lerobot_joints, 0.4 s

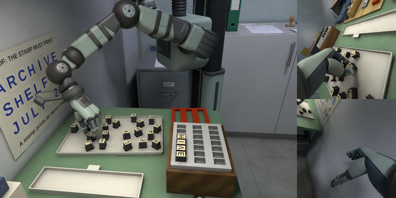R joints 170 41 89 142 80 -41 14, 283 -140 250, 0 0 -100, 100 0 0, 81, tips 13 -10 103, 18 89 104, 3 90 105, -11 90 102. L joints 120 -11 -17 69 32 -71 95, 534 335 31, 0 0 -100, 60 -80 1, 8, tips 13 -24 105, 13 -54 106, 6 -36 62, -9 -34 56. Torso joints 606. Base. Camera 547 906 425, -30 -83 -47, -93 37 -5
{"right_j1.pos": 170.4, "right_j2.pos": 41.5, "right_j3.pos": 88.7, "right_j4.pos": 142.1, "right_j5.pos": 79.7, "right_j6.pos": -41.2, "right_j7.pos": 14.1, "right_grip.pos": 100, "right_thumb_x.pos": 12.5, "right_thumb_y.pos": -10.3, "right_thumb_z.pos": 103.3, "right_index_x.pos": 17.8, "right_index_y.pos": 89.0, "right_index_z.pos": 104.3, "right_middle_x.pos": 3.3, "right_middle_y.pos": 89.6, "right_middle_z.pos": 105.3, "right_ring_x.pos": -10.6, "right_ring_y.pos": 89.9, "right_ring_z.pos": 102.2, "left_j1.pos": 119.8, "left_j2.pos": -10.6, "left_j3.pos": -16.6, "left_j4.pos": 69.2, "left_j5.pos": 32.2, "left_j6.pos": -70.9, "left_j7.pos": 95.2, "left_grip.pos": 10, "left_thumb_x.pos": 12.6, "left_thumb_y.pos": -24.5, "left_thumb_z.pos": 104.9, "left_index_x.pos": 12.7, "left_index_y.pos": -53.7, "left_index_z.pos": 105.8, "left_middle_x.pos": 5.7, "left_middle_y.pos": -36.0, "left_middle_z.pos": 62.2, "left_ring_x.pos": -8.5, "left_ring_y.pos": -34.0, "left_ring_z.pos": 55.5, "t1.pos": 606.1, "forward.pos": 0.0, "left.pos": 0.0, "turn_left.pos": 0.0}

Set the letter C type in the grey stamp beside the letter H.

{"right_j1.pos": 170.4, "right_j2.pos": 41.4, "right_j3.pos": 88.7, "right_j4.pos": 142.1, "right_j5.pos": 79.7, "right_j6.pos": -41.2, "right_j7.pos": 14.1, "right_grip.pos": 100, "right_thumb_x.pos": 12.5, "right_thumb_y.pos": -10.3, "right_thumb_z.pos": 103.3, "right_index_x.pos": 17.8, "right_index_y.pos": 89.0, "right_index_z.pos": 104.3, "right_middle_x.pos": 3.3, "right_middle_y.pos": 89.6, "right_middle_z.pos": 105.3, "right_ring_x.pos": -10.6, "right_ring_y.pos": 89.9, "right_ring_z.pos": 102.2, "left_j1.pos": 119.6, "left_j2.pos": -10.5, "left_j3.pos": -16.3, "left_j4.pos": 69.4, "left_j5.pos": 32.3, "left_j6.pos": -70.5, "left_j7.pos": 95.5, "left_grip.pos": 0, "left_thumb_x.pos": 13.7, "left_thumb_y.pos": -36.3, "left_thumb_z.pos": 101.2, "left_index_x.pos": 14.6, "left_index_y.pos": -42.1, "left_index_z.pos": 102.2, "left_middle_x.pos": 5.7, "left_middle_y.pos": -36.0, "left_middle_z.pos": 59.2, "left_ring_x.pos": -8.5, "left_ring_y.pos": -34.0, "left_ring_z.pos": 53.5, "t1.pos": 606.1, "forward.pos": -0.1, "left.pos": 0.0, "turn_left.pos": 0.0}
